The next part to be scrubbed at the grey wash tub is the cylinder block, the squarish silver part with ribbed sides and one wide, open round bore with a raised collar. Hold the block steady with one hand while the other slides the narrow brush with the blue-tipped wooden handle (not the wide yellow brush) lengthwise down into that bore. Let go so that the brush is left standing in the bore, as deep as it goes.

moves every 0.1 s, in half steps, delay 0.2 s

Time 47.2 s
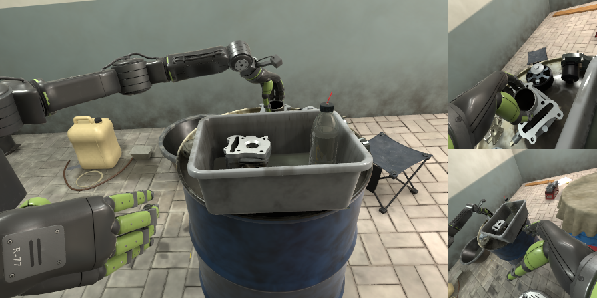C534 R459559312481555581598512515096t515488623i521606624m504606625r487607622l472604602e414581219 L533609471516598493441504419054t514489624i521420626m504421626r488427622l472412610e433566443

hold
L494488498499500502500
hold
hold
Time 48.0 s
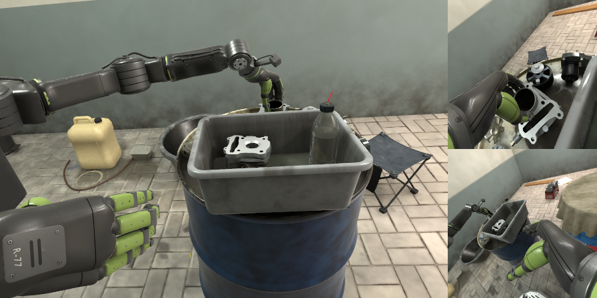C534 R459559312481555581598512515096t515488623i521606624m504606625r487607622l472604602e414581219 L531608470516598493441504419054t515489625i521420626m504421626r488427622l472412610e432566444

L460462507
L448464506497502500500
L434472505497504500500e441494545
L425482503499506502500e429494547
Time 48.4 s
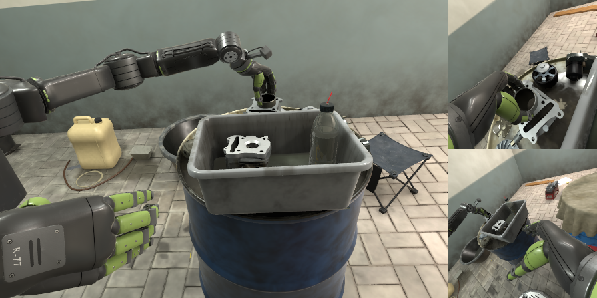C534 R458559312481555581598512515096t515488623i521606624m504606625r487607622l472604602e414581219 L525603472516598493441504419054t515489625i521420626m504421626r488427622l472412610e426564450

L420488502499506502500e427494543
L418490503499504502500e425492539
L420490502499504502500
L423492502499506502500
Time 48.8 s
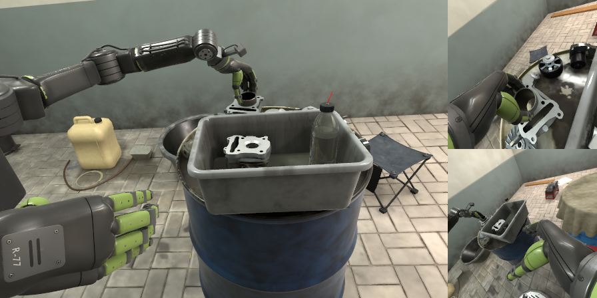C534 R458559312481555581598512515096t515488623i521606624m504606625r487607622l472604602e414581219 L509601474516598492438504422054t515489625i521420626m504421626r488427622l472412610e410563460

L429490501497506500500
L436490502497504500500
L452490501
L467490500499502502500
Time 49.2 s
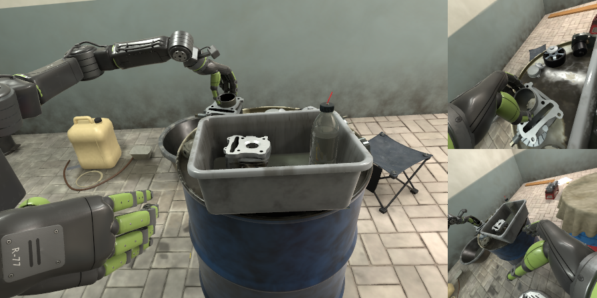C534 R458559312481555581598512515096t515488623i521606624m504606625r487607622l472604602e414581219 L493601475516598492435504424054t515489625i521420626m504421626r488427622l472412610e394561467

L484490498
L494490498
L497490498
L497490498499500502500
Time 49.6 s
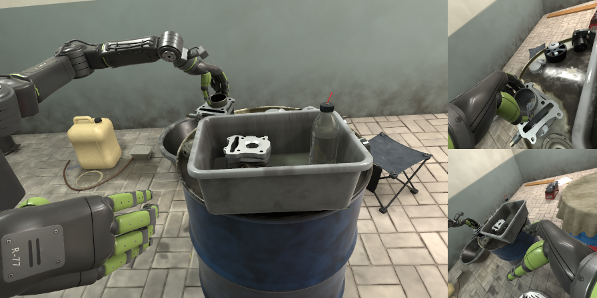C534 R458559312481555581598512515096t515488623i521606624m504606625r487607622l472604602e414581219 L487601475516598492434504425054t515489625i521420626m504421626r488427622l472412610e386560468

hold
L494488498
L485490496
L472490494499502502500
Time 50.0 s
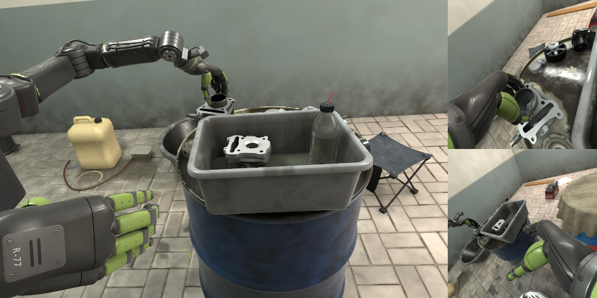C534 R458559312481555581598512515096t515488623i521606624m504606625r487607622l472604602e414581219 L487601475515598491434503425054t515489625i521420626m504421626r488427622l472412610e386560468

L458492493498504503500
L448492493498506503500
L444494488498506503500
L447494480496506505500
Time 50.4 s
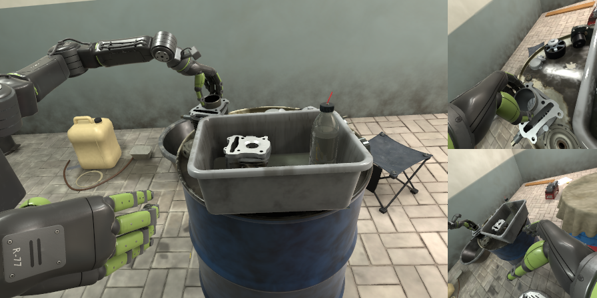C534 R459559312481555581598512515096t515488623i521606624m504606625r487607622l472604602e414581219 L481601474514599490433502426054t515489625i521420626m504421626r488427622l472412610e381558469

L456494469496508505500
L466496462498508503500
L479496459498506503500
L488496456496504505500
